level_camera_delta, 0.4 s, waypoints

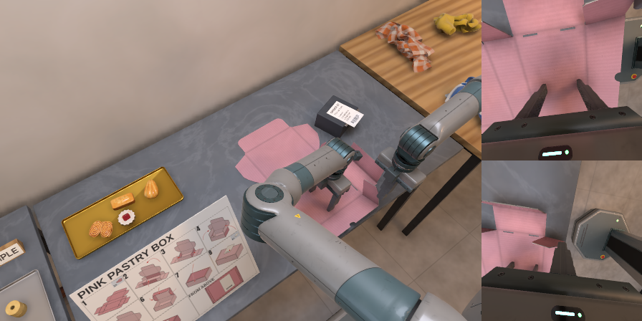R 423 980 522, -5 100 -5, 57 -1 -82, 0. L 246 1043 546, 0 100 0, 58 0 -82, 77. Base. Camera 1057, -2 83 56, 100 2 0

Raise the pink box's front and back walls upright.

R467491546501500501500 L501510499500500500501 B500500500
